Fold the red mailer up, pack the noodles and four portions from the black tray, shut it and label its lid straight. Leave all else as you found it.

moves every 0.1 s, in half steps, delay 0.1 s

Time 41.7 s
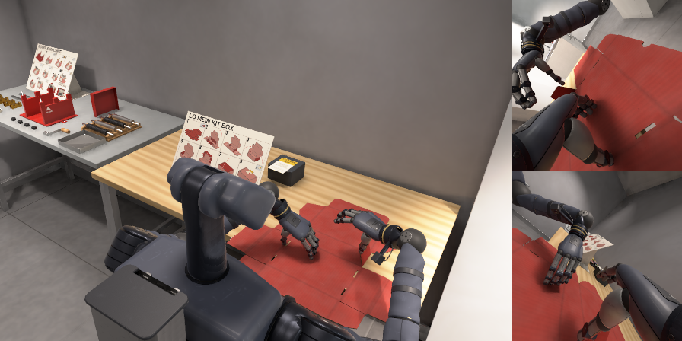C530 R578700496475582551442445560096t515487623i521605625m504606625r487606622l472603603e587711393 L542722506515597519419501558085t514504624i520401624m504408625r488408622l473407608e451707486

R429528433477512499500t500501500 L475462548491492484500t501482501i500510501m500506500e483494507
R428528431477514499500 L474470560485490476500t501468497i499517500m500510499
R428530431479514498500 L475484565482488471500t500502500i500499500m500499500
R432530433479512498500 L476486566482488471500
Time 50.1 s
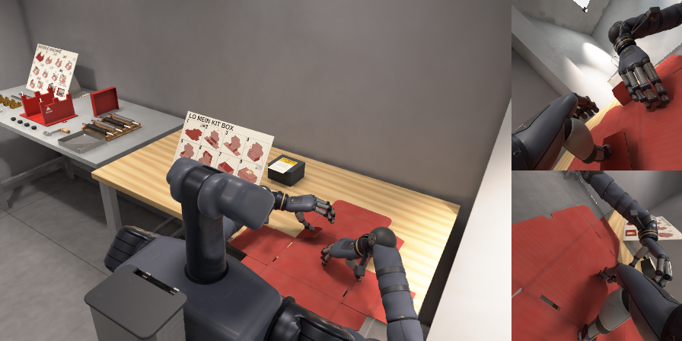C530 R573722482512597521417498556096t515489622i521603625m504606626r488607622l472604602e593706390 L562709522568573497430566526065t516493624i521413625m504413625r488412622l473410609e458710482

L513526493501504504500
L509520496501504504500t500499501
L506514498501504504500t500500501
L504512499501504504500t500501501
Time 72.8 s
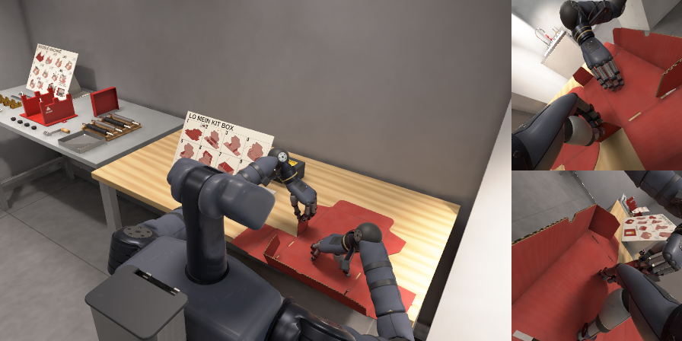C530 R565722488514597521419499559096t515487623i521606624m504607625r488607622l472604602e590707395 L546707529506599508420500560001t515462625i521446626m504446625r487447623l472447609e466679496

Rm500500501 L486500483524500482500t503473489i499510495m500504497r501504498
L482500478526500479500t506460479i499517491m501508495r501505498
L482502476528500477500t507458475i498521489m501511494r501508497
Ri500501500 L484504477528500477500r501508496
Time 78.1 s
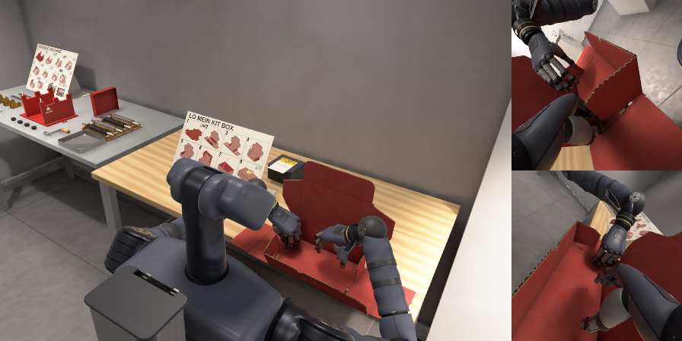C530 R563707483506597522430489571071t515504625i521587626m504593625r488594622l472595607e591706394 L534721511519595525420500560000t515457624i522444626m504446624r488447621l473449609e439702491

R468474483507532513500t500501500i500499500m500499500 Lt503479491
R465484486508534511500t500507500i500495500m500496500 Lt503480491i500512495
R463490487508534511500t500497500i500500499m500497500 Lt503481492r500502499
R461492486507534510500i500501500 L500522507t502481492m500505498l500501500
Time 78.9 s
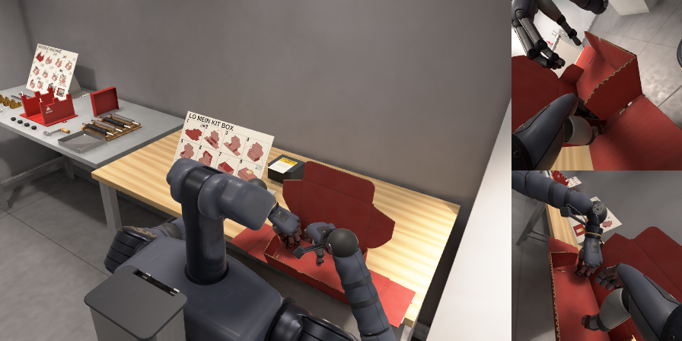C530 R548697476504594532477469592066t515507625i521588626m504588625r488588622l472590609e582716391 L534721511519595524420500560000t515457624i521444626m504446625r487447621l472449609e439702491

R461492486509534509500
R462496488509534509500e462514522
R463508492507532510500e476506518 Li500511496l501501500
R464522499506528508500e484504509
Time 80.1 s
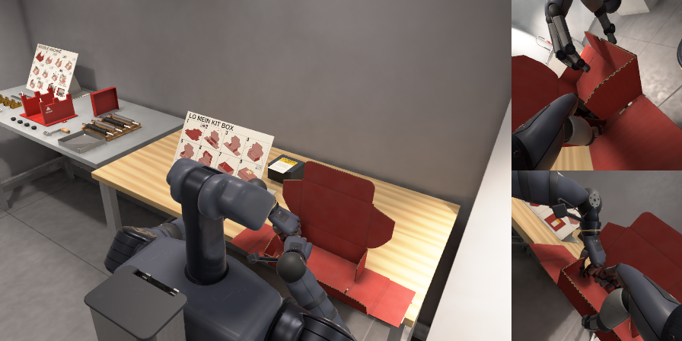C530 R534707477508591540518459589066t515507625i521588626m504587625r488588622l472590609e571723392 L534721511519595524420500560000t515457624i521444626m504446625r487447621l472449610e439702491

R519492526 L499522506506500495500
R516496526 L496522505517498490500
R510498517 L495524504524498485500
R506500508 L495524504527498483500
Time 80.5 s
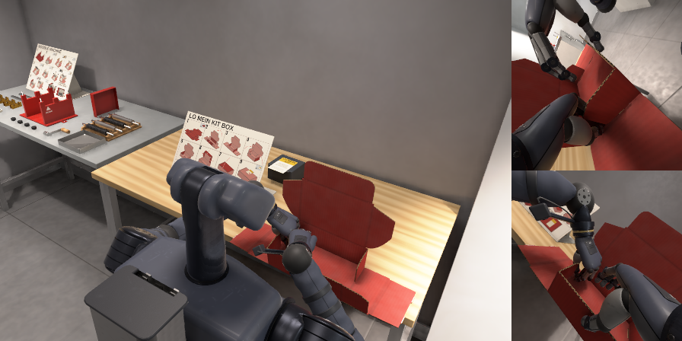C530 R537705482508591540518459589067t516505625i521588626m504587625r488588622l472590609e572721395 L534721511524592530420501560000t515457624i521444626m504446625r487447621l472449610e436704489

Rt499501500 L495524504527498483500
L495524504526500484500
Rt499502499 L496524505522500486500
L496522505517498490500
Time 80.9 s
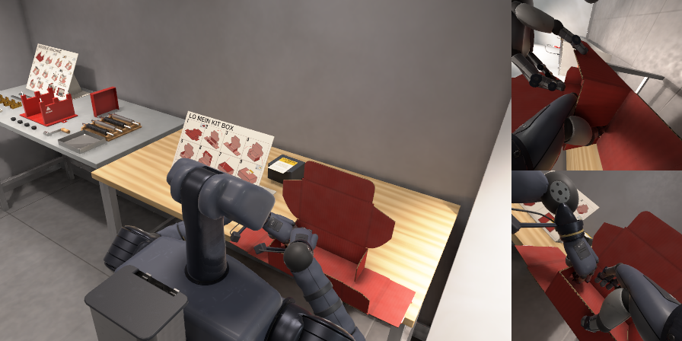C530 R538705482508591540518459589067t516505625i521588626m504587625r488588622l472590609e572721395 L533721511537580547420501560000t514458624i521445625m504446625r487447621l472448610e427708485

hold
hold
L501522504503500500500
Rt499500501
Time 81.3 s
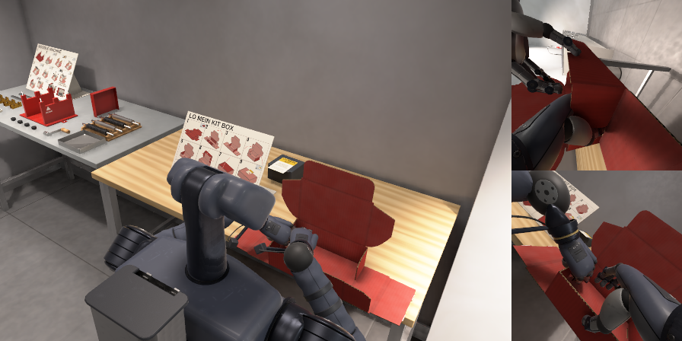C530 R538705482508591540518459589066t515507624i521588626m504587625r488588622l472590609e572721395 L533721511539576552420501559000t515458624i521445625m504446625r487447621l472448610e425709483

Rt500500501
R501502502498498501500
R505500494500484500500
R508500484502470499500
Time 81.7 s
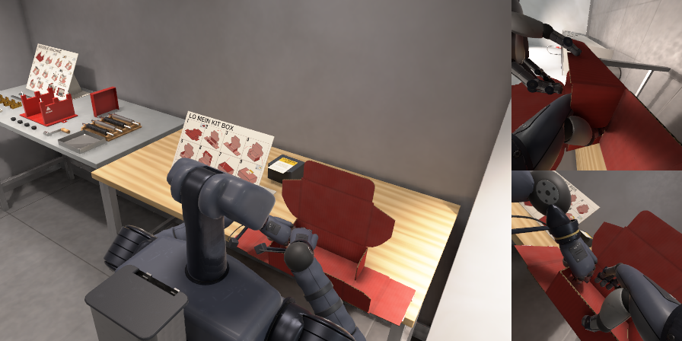C530 R538705482507591540517459590066t515507625i521588626m504587625r488588622l472590609e572721395 L533721511539576552420501559000t515458624i521445625m504446625r487447621l472448610e425709483

R510502480503464500500
R512502482501462502500
R512502482501462502500
R512500482503462500500
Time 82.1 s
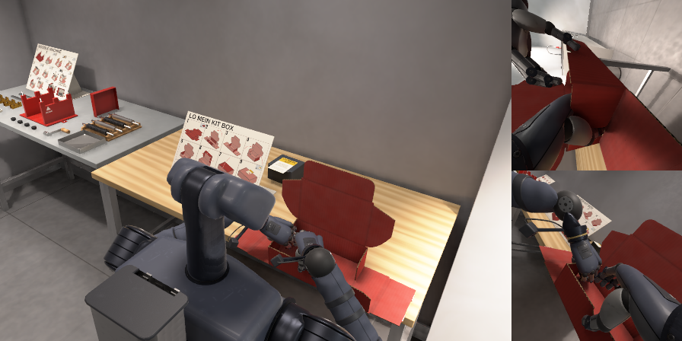C530 R539705478496591542492458590066t515507625i521588626m504587625r488588622l472590609e582719385 L533721511539576552420500559000t515458624i521445625m504446625r487447621l472448610e425709483

R515502479503462500500
R526502474501464502500
R554500461501476502500
R580500450502488503500
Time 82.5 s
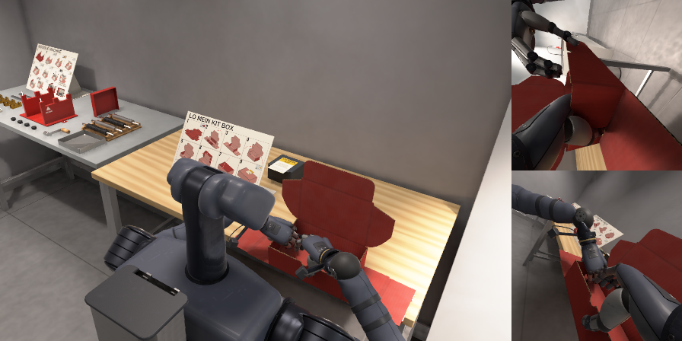C530 R543705472485590541468456584066t515507625i521588626m504587625r488588622l472590609e593712374 L533721511539576552420501559000t515458624i521445625m504446625r487447621l472448610e425709483

R585508444509494506500
R578516441517494510500
R563520444524492512500
R553520454525494511500e494460396
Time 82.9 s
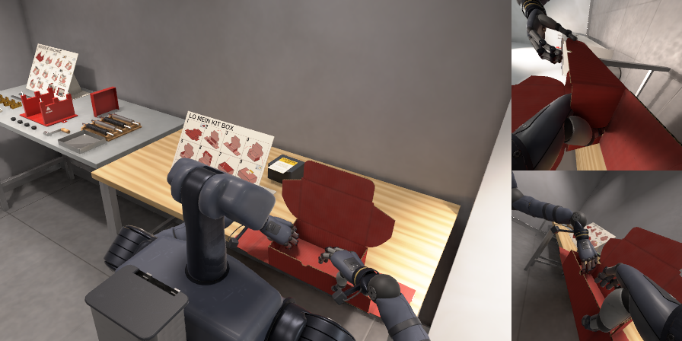C530 R560706459478585549466447577066t515507625i521588626m504587625r488588622l472590609e602701348 L533721511539576552420500559000t515459624i521445625m504446625r487447621l472448610e425709483

R556518457524496512500e466502416
R568518454523496511500e438546431
R568514464517496507500e439556460
R549508492508496504500e470536499
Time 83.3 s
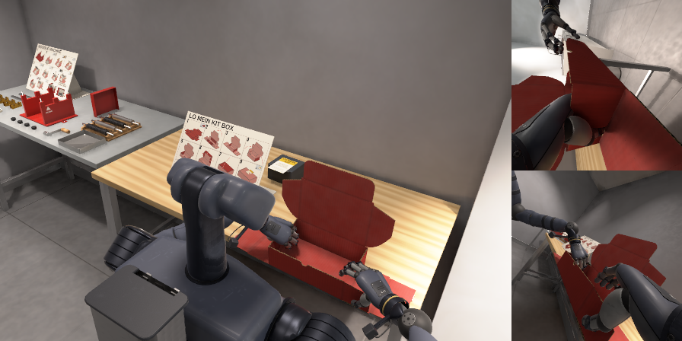C530 R574709450471573562469431565066t515507625i521588626m504587625r488588622l472590609e596700329 L533721511539576552420501559000t515459624i521445625m504446625r487447621l472448610e425709483

R528500522501494502500e503514528
R517498534497492500500e519506543
R514496537494490499500
R509494540494488499500
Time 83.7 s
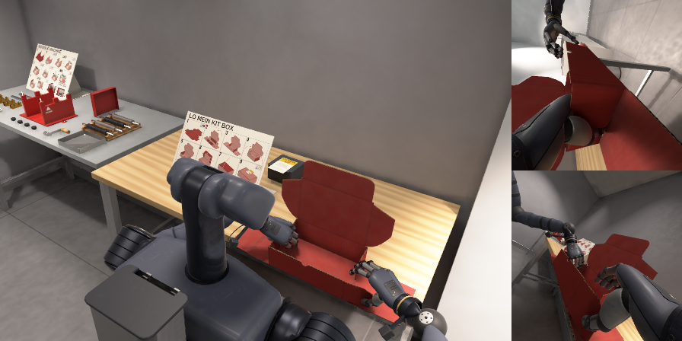C530 R580709453467572562466430563067t515506625i521588626m504587625r488588622l472590609e594705332 L533721511539576553419500559000t515459624i521446625m504446625r487447621l472449610e425709483

R504494544496488498500
R498496546495488496500
R491494546495486496500
R486494545496486498500
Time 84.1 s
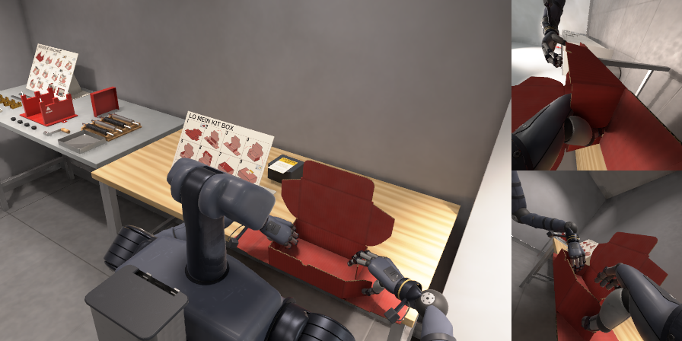C530 R580707462463575555459433562068t515505625i521588626m504587625r488588622l472590609e598706345 L533721511539575553419500559000t515459624i521446625m504446625r487447621l472449610e425709483

R482496543496486498500
R475496540498486497500t500503499
R469498535496486495500
R465500530495486496500
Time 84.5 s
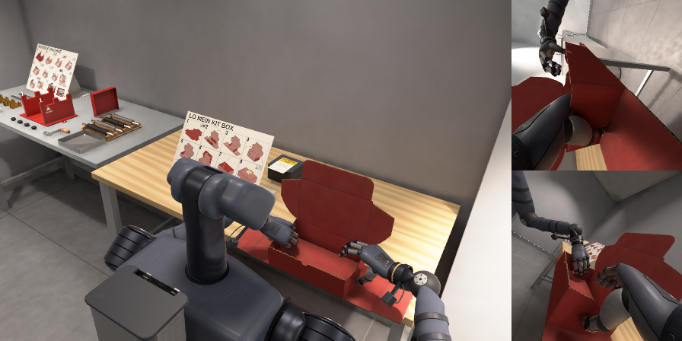C530 R575706470459577549451436559067t515505624i521588626m504587625r488588622l472590609e599706358 L533721511539575553419500559000t515459624i521446625m504446625r487448621l472449610e425709483

R462500525496486498500t500503500
R458502518498486497500
R455502510496484495500
R455502503496484495500t500502501
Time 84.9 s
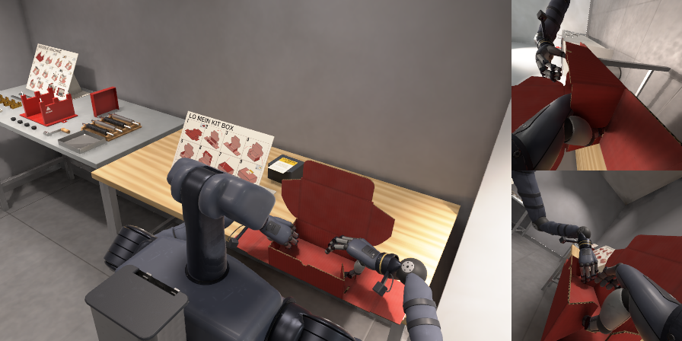C530 R566707474456579542443439555066t515506624i521588626m504587625r488588622l472590609e599707368 L533721511539576553419500559000t515459624i521446625m504446625r487447621l472449610e425709483

R457504499496486498500
R461504494496488498500t501502501
R467502489498490497500
R473502487499492498500e503496498
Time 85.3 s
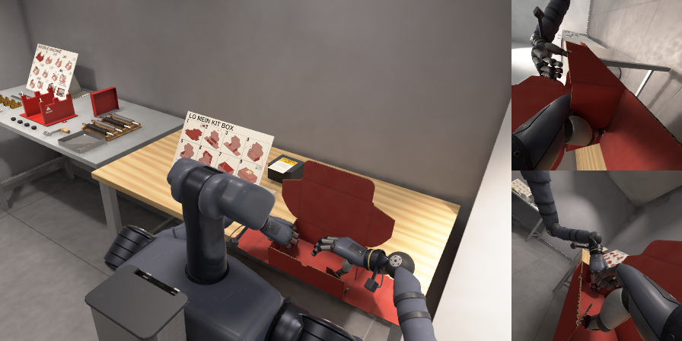C530 R557707473454582535435442550066t514507625i521588626m504587625r488588622l472590609e598707372 L533721511539576553420500559000t515459624i521446625m504446625r487447621l472449610e425709483

R480502490t501501500
R489502495500498500500
R494502499t501500500
R498502501
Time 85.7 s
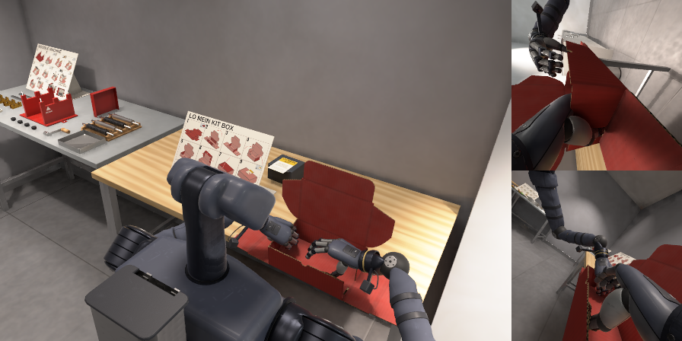C530 R553707470454582534433443548065t515507625i521588626m504587625r488588622l472590609e599706371 L533721511539575553420500559000t515459624i521446625m504446625r487447621l472449610e425709483

R501502502498500501500
R501502502t502500500
hold
hold
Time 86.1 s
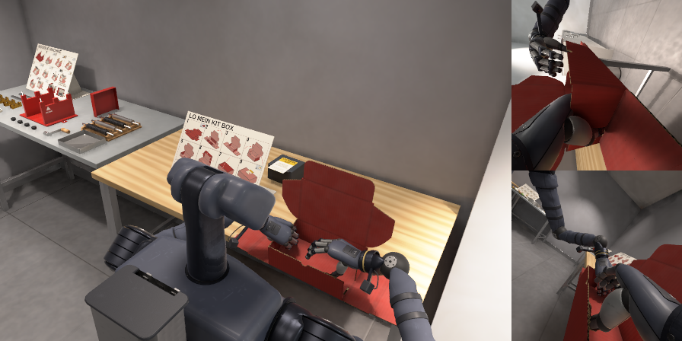C530 R553707470453582534434443548065t515507625i521588626m504587625r488588622l472590609e599706371 L533721511539576553420500560000t515459624i521446625m504446625r487447621l472449610e425709483

R509500509500502500500t501499499
R527500517501508502500
R546500523502514503500
R562500517504518505500t501499500
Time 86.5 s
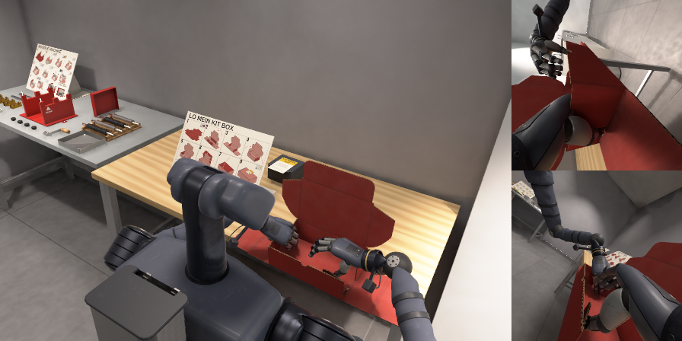C530 R557707472454581536436442550066t516507624i521588626m504587625r488588622l472590609e599706371 L533721511539576552420500559000t515459624i521446625m504446625r487447621l472449610e425709483

R568496495506522508500t500499500
R570488460509528509500
R563486433511530509500
R551494427513532508500t499500501
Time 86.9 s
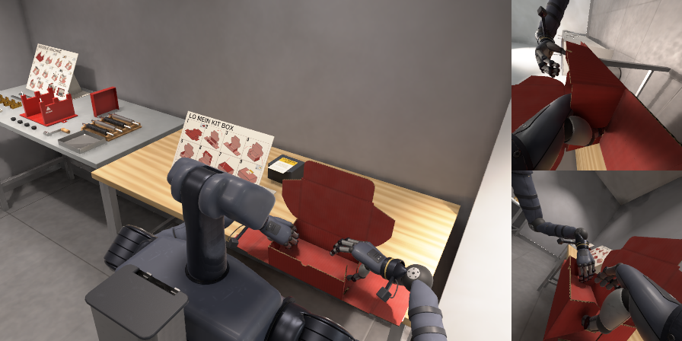C530 R572705468457576548449436557067t516506624i521588626m504587625r488588622l472590609e599706362 L533721511539576552420500559000t515459624i521446625m504446625r487447621l472449610e425709483

R537504432513532508500e480492379
R529510435512532506500
R523514436512532506500
R522516438515532507500
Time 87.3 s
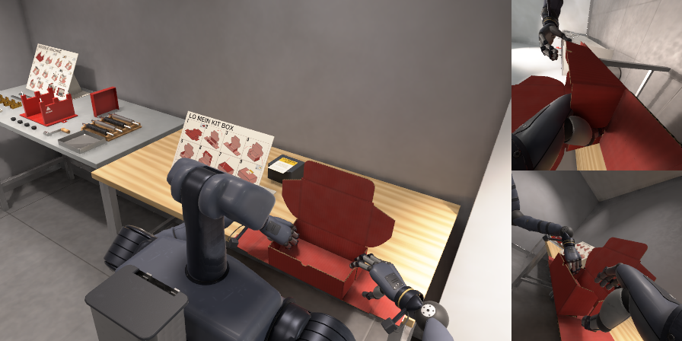C530 R580705453467569565468427561067t515506625i521588626m504587625r488588622l472590609e595705336 L533721511539576552420500559000t515459624i521446625m504446625r487447621l472449610e425709483

R522520438515532507500
R521524440514532505500
R516530447514532505500
R512540452515532504500
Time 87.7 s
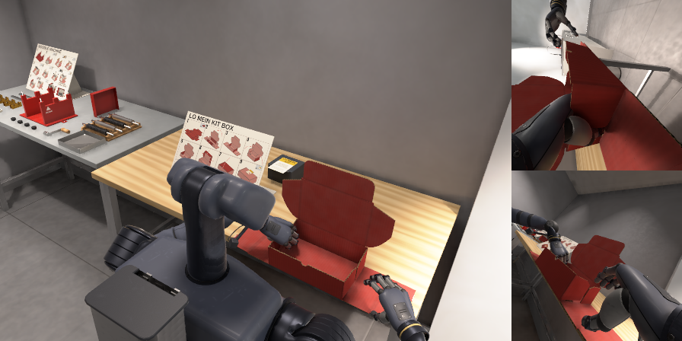C530 R585709440482560578485420558067t515506625i521588626m504587625r488588622l472590609e578710317 L533721511539576553420500559000t515459624i521446625m504446625r487447621l472449610e425709483

R507550458514532502500
R503558463516532501500
R499558468516530501500e355544518
R499556471514528502500e375528526
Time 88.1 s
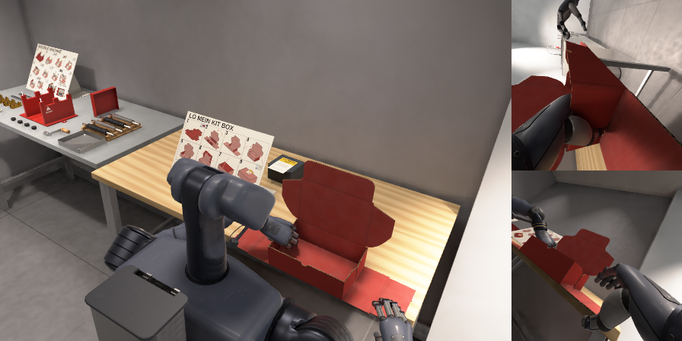C530 R587719431501549587500413549067t515506625i521588626m504587625r488588622l472590609e548721313 L533721511539576553420500559000t515459624i521446625m504446625r487447621l472449610e425709483

R500542480510522500500e414514520
R500522493
R500506500
hold
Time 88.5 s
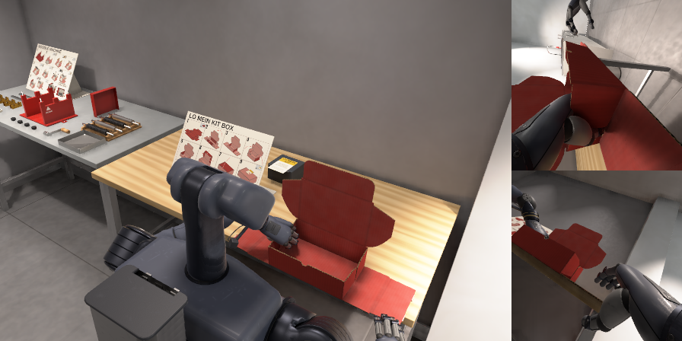C530 R587726427512544589506410543067t515506625i521588626m504587625r488588622l472590609e529725317 L533721511539576553420500559000t515459624i521446625m504446625r487447621l472449610e425709483

R501500502500500500500
hold
hold
R504530502504506499500
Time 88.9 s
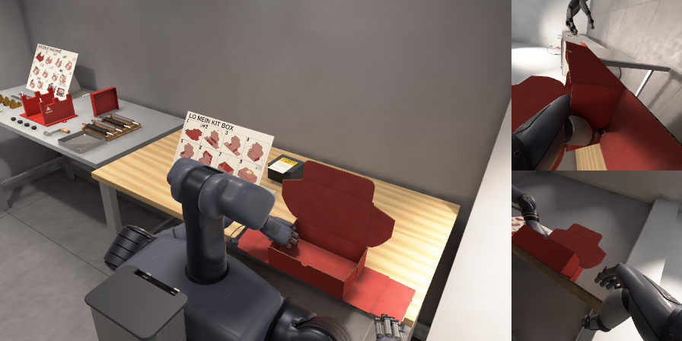C530 R588726427512544589506410543067t515506625i521588626m504587625r488588622l472590609e529725317 L533721511539575553420500559000t515459624i521446625m504446625r487447621l472449610e425709483

R509560506510512497500
R516574516513514498500
R524570527513512498500e481530576
R536544550507508500500e520528565
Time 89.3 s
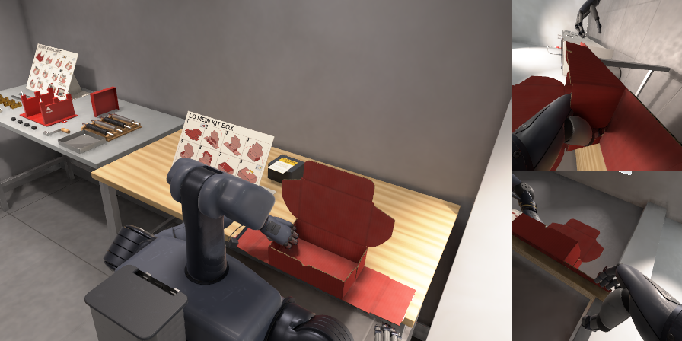C530 R590737429520536591508407535067t515506625i521588626m504587625r488588622l472590609e520730328 L533721511539575553420500559000t515459624i521446625m504446625r487447621l472449610e425709483

R545512566e546524551
R533486550e542514524
R517470520497500500500
R508454504496496501500
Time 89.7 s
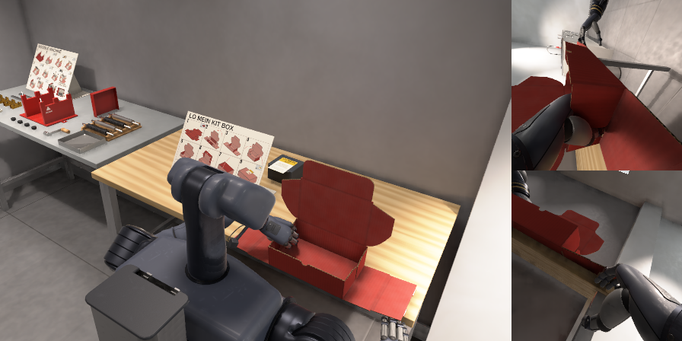C530 R598739439522534591508406533066t515506625i521588626m504587625r488588622l472590609e527735339 L533721511539575553419500559000t515459624i521446625m504446625r487447621l472449610e425709483

R510444500491492501500
R511436502487486502500
R509432506485480503500e604466435
R504434509484474502500e624452436
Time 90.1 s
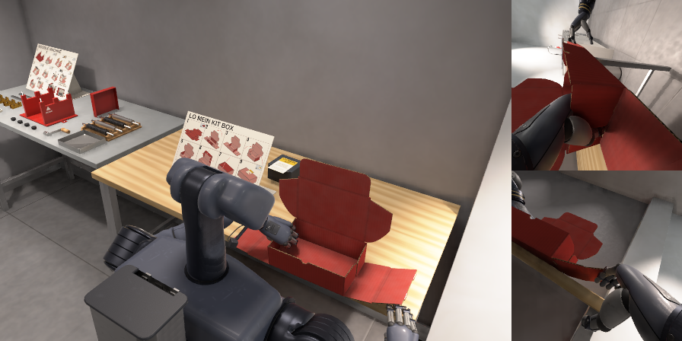C530 R599726439515541590506409541066t515506625i521588626m504587625r488588622l472590609e537732331 L533721511540575553419501559000t515459624i521446625m504447625r488448621l473450609e425709483

R500438510481472501500m499501500e633438446
R495442514480470500500e630430461
R490446517480468497500e619426481
R488452521483468493500m500502500e608430499
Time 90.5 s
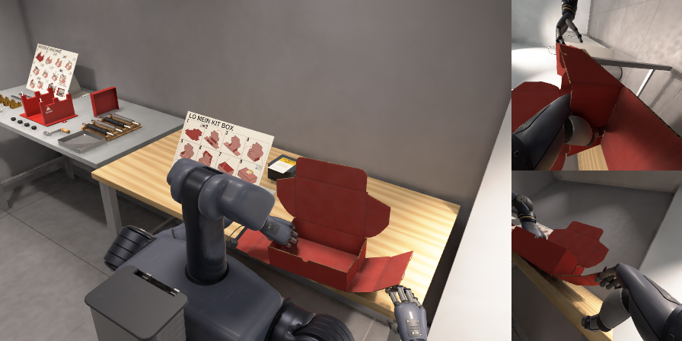C530 R598713441496553585496415553066t515506625i521587626m504587625r488588622l472590609e565720319 L533720511540575553419501559000t515459624i520445625m504447624r488449620l473450609e425710483

R485456523484466492500m500501500
R483460527485466493500
R479464530488466494500m500499500
R476470532490466493500
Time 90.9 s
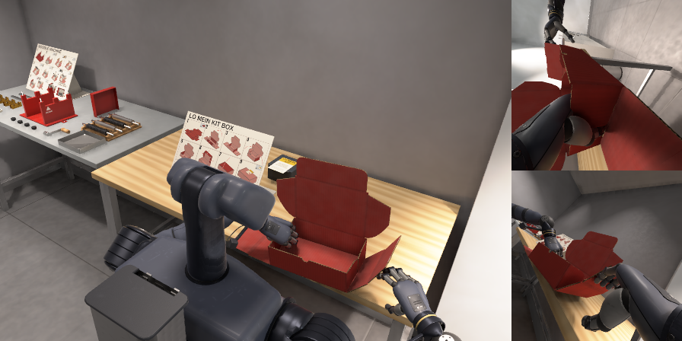C530 R593704445479563575477423559066t515506625i521586626m503588625r488588622l472590609e586706322 L533720511540575553419501559000t515459624i520445625m504447624r488449620l473450609e424710483

R473476534490466490500
R469480539495466489500i500502500
R467484543497464490500i500503499
R461492545499466491500
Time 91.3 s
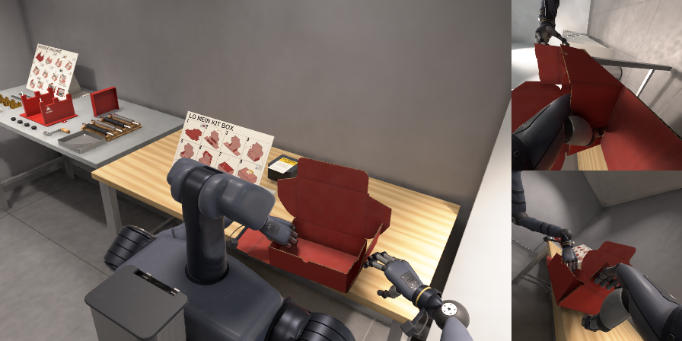C530 R586699452466569564456428554066t515506625i521586626m504587625r488588622l472590609e597701334 L533720511540575553419501559000t515459624i520445625m504447624r488449620l473450609e425710483

R459500546501468492500
R463506541504474495500i501504500e505514568
R469510535502482496500
R469520529498490494500
